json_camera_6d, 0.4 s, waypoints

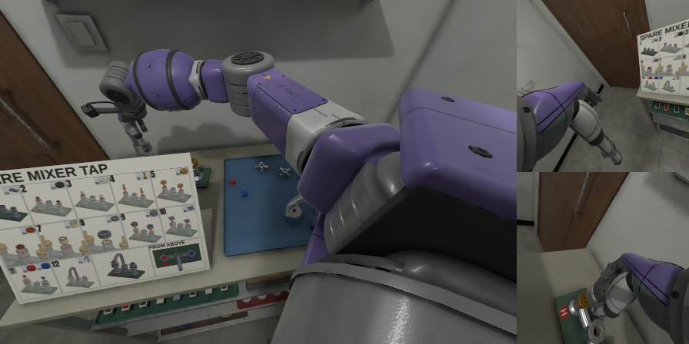R -380 -92 561, 1 74 67, -69 -48 54, 41, tips 16 18 124, 24 74 125, 6 75 125, -10 42 56. L -424 238 -13, 0 74 68, 86 34 -37, 96, tips 15 12 123, 21 -106 124, 4 -106 125, -13 -107 122. Base. Head -60 42. Camera 486, 0 -74 -68
{"right": {"position": [-0.380, -0.092, 0.561], "rotation": [-0.720, 0.469, -0.511, -0.693, -0.477, 0.540], "gripper": 0.041, "thumb": [0.016, 0.018, 0.124], "index": [0.024, 0.074, 0.125], "middle": [0.006, 0.075, 0.125], "ring": [-0.010, 0.042, 0.056]}, "left": {"position": [-0.424, 0.238, -0.013], "rotation": [0.507, -0.584, 0.634, 0.862, 0.344, -0.373], "gripper": 0.096, "thumb": [0.015, 0.012, 0.123], "index": [0.021, -0.106, 0.124], "middle": [0.004, -0.106, 0.125], "ring": [-0.013, -0.107, 0.122]}, "base": [0.000, 0.000, 0.000], "head": [-1.039, 0.742]}

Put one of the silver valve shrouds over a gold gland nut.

{"right": {"position": [-0.387, -0.080, 0.576], "rotation": [-0.720, 0.469, -0.511, -0.694, -0.487, 0.531], "gripper": 0.026, "thumb": [0.016, 0.030, 0.122], "index": [0.023, 0.068, 0.124], "middle": [0.006, 0.069, 0.124], "ring": [-0.010, 0.042, 0.056]}, "left": {"position": [-0.424, 0.238, -0.013], "rotation": [0.507, -0.584, 0.634, 0.862, 0.344, -0.373], "gripper": 0.096, "thumb": [0.015, 0.012, 0.123], "index": [0.021, -0.106, 0.124], "middle": [0.004, -0.106, 0.125], "ring": [-0.013, -0.107, 0.122]}, "base": [0.000, 0.000, 0.000], "head": [-1.037, 0.742]}
